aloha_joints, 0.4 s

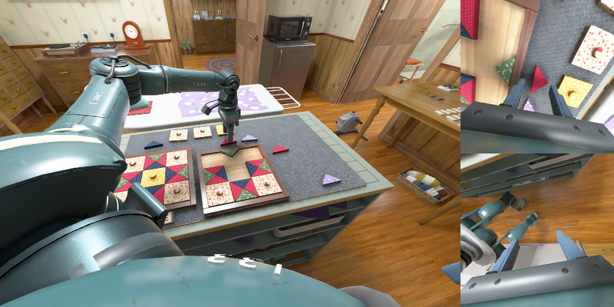R joints 110 52 -102 113 -64 88 4, 374 -184 175, -19 13 -97, 81 -55 -23, 75. L joints 98 56 -111 77 -84 77 -14, 523 405 57, 1 2 -100, 55 84 2, 49. Torso joints 396. Base. Head 38 43. Camera 94 52 470, 57 45 -68, 62 -78 0
[1.705, 0.981, -1.932, 1.338, -1.459, 1.345, -0.243, 0.45, 1.926, 0.906, -1.783, 1.977, -1.115, 1.530, 0.064, 0.68, 0.396, 0.000, 0.000, 0.000, 0.671, 0.750]

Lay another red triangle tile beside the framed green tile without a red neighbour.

[1.669, 0.953, -1.923, 1.247, -1.429, 1.334, -0.293, 0.45, 1.925, 0.906, -1.783, 1.976, -1.115, 1.530, 0.064, 0.68, 0.396, 0.000, 0.000, 0.000, 0.671, 0.750]
